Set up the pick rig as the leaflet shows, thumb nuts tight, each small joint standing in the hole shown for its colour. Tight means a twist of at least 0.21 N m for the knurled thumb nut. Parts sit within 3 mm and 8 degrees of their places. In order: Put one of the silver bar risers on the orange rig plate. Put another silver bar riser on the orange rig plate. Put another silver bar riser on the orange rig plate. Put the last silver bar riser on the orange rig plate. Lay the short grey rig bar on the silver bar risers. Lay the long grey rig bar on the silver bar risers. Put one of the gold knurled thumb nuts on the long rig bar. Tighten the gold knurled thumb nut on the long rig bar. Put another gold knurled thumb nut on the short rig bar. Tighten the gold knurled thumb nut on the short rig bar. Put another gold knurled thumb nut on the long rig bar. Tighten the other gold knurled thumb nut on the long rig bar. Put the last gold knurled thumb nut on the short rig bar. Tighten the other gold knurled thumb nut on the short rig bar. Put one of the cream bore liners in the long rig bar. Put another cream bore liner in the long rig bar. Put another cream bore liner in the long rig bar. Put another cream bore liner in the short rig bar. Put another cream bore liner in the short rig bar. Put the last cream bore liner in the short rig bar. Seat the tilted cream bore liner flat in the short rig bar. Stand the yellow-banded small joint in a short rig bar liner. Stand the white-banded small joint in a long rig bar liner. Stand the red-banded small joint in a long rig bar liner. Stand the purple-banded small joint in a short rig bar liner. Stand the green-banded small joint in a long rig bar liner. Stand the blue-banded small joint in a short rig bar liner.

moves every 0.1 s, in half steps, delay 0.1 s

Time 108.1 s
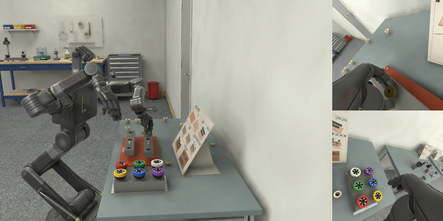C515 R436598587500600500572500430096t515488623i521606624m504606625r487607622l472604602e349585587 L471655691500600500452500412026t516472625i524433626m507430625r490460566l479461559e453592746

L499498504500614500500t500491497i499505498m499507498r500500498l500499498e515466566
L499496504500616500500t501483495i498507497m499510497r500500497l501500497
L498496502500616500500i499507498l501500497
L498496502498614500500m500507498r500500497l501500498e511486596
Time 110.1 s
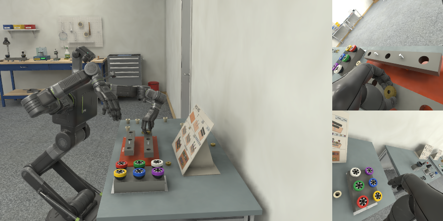C515 R436598587500600500572500430096t515488623i521606624m504606625r487607622l472604602e349586587 L471655692500600500561500579022t517472624i523435625m506435625r490457556l478458551e458612781

L496498499500474500500t499501500i500499500m500499500
L498498500500432500500t499501500i500498500m500498500r500501500
L498498502500406502500t499501499i500497500m500497500e493470567
L496498503500404500500t500501499i500497500m500496500
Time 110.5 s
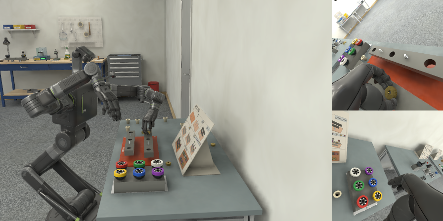C515 R436598587500600500572500430096t515488623i521606624m504606625r487607622l472604602e349586587 L471655691500600500537500593027t515476625i524434625m506434625r490459556l478458551e458612784

L496496503500412500500i500497500
L496498501498418500500
L498498502498416500500e498490511
L498498502498416500500
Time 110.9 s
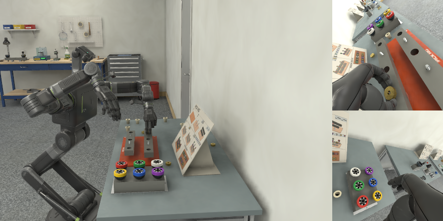C515 R435598587500600500572500430096t515488623i521606624m504606625r487607622l472604602e349585587 L470655691500600500476500597031t515477624i524430625m506430625r490459556l478458551e457604793

L498498502500410500500r500501502l500501501
L498498500500402500500r500501504l501503503
L498498500500394500500i500499500m500499500l500501504
L500498502500388500500r500500506l500501503
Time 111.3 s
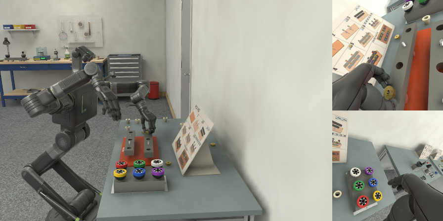C515 R436598587500600500572500430096t515488623i521606624m504606625r487607622l472604602e349585587 L470655692499600499416500554032t516477624i524430625m506430625r490460560l478460554e458604785

L500498502502384500500r500500505e506498395
L498498502502384500500r500500504l500500503e499492390
L498498502502384502500e490464388
L496500503502382502500r500500502e482438389
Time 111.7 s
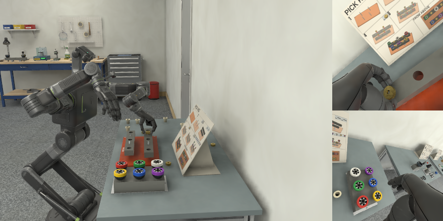C515 R436598587500600500572500430096t515488623i521606624m504606625r487607622l472604602e349585587 L470655691499600498403499476032t516477624i524429625m506429625r490460565l478460557e458602764

L499498504504382499500l501500502e472426391
L499496504504384499500e466442403
L500492502502392500500t499497501i500504500m500504500l501501502
L498496502500416500500
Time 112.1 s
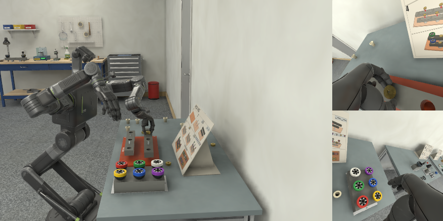C515 R436598587500600500572500430096t515488623i521606624m504606625r487607622l472604602e349585587 L471655691501600500451500413031t515476624i524430625m506430625r490460566l479460559e453591746

L497500505500446502500t500497500i500504500m500504500
L498498502500474500500t500495500i500499500m501500500
Lt500497500i500501500m500501500
Lt501491498i499504499m500504499r500500498l500500498
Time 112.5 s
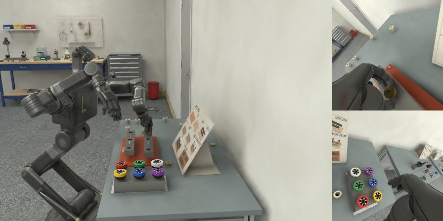C515 R436598587500600500572500430096t515488623i521606624m504606625r487607622l472604602e349585587 L471655691501600500474500403026t515473625i524432625m506432625r490460566l479461560e452594742

Lt501486496i499508498m500508497r500500497
L498498502t501484495i499508498m500509497l501500497
L498498502498502500500t501484495i499509498m500510497r500500497
L498496502498510500500r500500497l501499497
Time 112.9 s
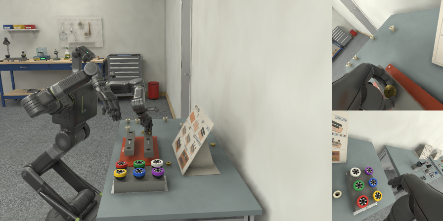C515 R436598587500600500572500430096t515488623i521606624m504606625r487607622l472604602e349585587 L470655691501600500474500403023t515471624i524433625m506433625r490460563l479461557e452594742

L498496502500524500500
L498498502500558500500r500500497l500500498e502462520
L498498502500592500500r500500497l500500498e504442540
L498496502500612500500
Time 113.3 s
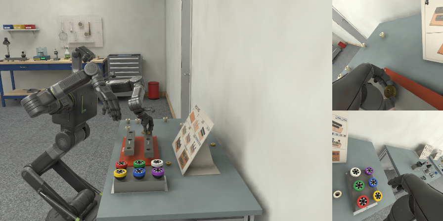C515 R436598587500600500572500430096t515488623i521606624m504606625r487607622l472604602e349585587 L470655692500600500440500420023t515471624i524434625m506433625r491460560l479460554e453587747

L498498502500616500500r500499498l500499498
L500498502500616500500
L500496502500616500500
L498496500498616502500r499499499l500499499
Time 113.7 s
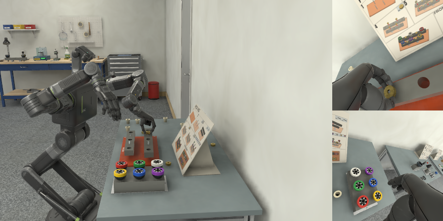C515 R436598587500600500572500430096t515488623i521606624m504606625r487607622l472604602e349585587 L471655692500600500400500491023t515472624i524435625m506434625r491459558l479459552e456583765

L498498500498616502500e505504607
L498498500498612500500
L498496500498608498500i499506498r500499499
L498498500498594500500
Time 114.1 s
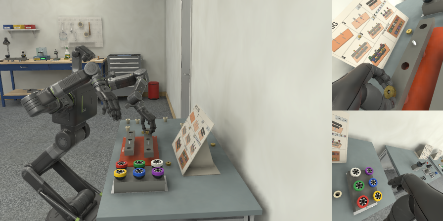C515 R436598587500600500572500430096t515488623i521606624m504606625r487607622l472604602e349585587 L470655692500600501424499565023t515472624i524435625m506434625r490458557l478458551e456585784

L498498500500582500500e496506540
L498498500500574500500
L498496500498572500500
L498496500498570500500
